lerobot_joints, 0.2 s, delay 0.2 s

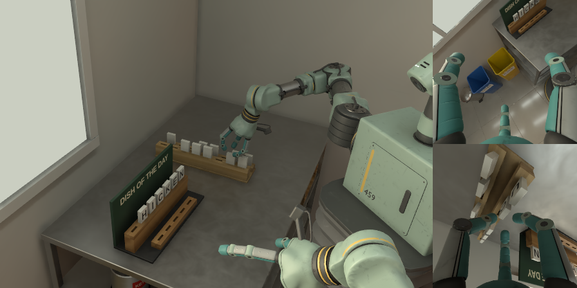R joints 95 130 -106 126 88 -81 -16, 160 -618 126, 23 -26 -94, 75 66 0, 32, tips 0 -24 147, 21 12 147, -21 12 147. L joints 72 41 -44 118 -118 91 -108, 490 69 363, 30 -70 -65, -90 -44 5, 142, tips 0 82 147, 71 -41 147, -71 -41 147. Torso joints 453. Base. Camera 840 519 991, -40 -74 -54, -90 44 6
{"right_j1.pos": 95.0, "right_j2.pos": 129.6, "right_j3.pos": -106.0, "right_j4.pos": 126.4, "right_j5.pos": 88.0, "right_j6.pos": -81.4, "right_j7.pos": -15.9, "right_grip.pos": 23, "right_thumb_x.pos": 0.0, "right_thumb_y.pos": -24.2, "right_thumb_z.pos": 146.6, "right_index_x.pos": 20.7, "right_index_y.pos": 12.1, "right_index_z.pos": 146.6, "right_middle_x.pos": -20.8, "right_middle_y.pos": 12.2, "right_middle_z.pos": 146.5, "left_j1.pos": 72.5, "left_j2.pos": 41.2, "left_j3.pos": -44.3, "left_j4.pos": 118.3, "left_j5.pos": -118.0, "left_j6.pos": 90.9, "left_j7.pos": -107.9, "left_grip.pos": 100, "left_thumb_x.pos": 0.0, "left_thumb_y.pos": 82.0, "left_thumb_z.pos": 146.6, "left_index_x.pos": 71.1, "left_index_y.pos": -41.0, "left_index_z.pos": 146.5, "left_middle_x.pos": -71.1, "left_middle_y.pos": -41.1, "left_middle_z.pos": 146.5, "t1.pos": 453.2, "forward.pos": 0.0, "left.pos": 0.0, "turn_left.pos": 0.0}

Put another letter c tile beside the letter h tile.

{"right_j1.pos": 95.8, "right_j2.pos": 129.2, "right_j3.pos": -108.2, "right_j4.pos": 125.8, "right_j5.pos": 86.1, "right_j6.pos": -80.1, "right_j7.pos": -15.9, "right_grip.pos": 22, "right_thumb_x.pos": 0.0, "right_thumb_y.pos": -22.3, "right_thumb_z.pos": 146.6, "right_index_x.pos": 18.9, "right_index_y.pos": 11.1, "right_index_z.pos": 146.7, "right_middle_x.pos": -19.4, "right_middle_y.pos": 11.2, "right_middle_z.pos": 146.5, "left_j1.pos": 72.5, "left_j2.pos": 41.2, "left_j3.pos": -44.3, "left_j4.pos": 118.3, "left_j5.pos": -118.0, "left_j6.pos": 90.9, "left_j7.pos": -107.9, "left_grip.pos": 100, "left_thumb_x.pos": 0.0, "left_thumb_y.pos": 82.0, "left_thumb_z.pos": 146.6, "left_index_x.pos": 71.1, "left_index_y.pos": -41.0, "left_index_z.pos": 146.5, "left_middle_x.pos": -71.1, "left_middle_y.pos": -41.1, "left_middle_z.pos": 146.5, "t1.pos": 453.2, "forward.pos": -0.1, "left.pos": 0.0, "turn_left.pos": 0.0}
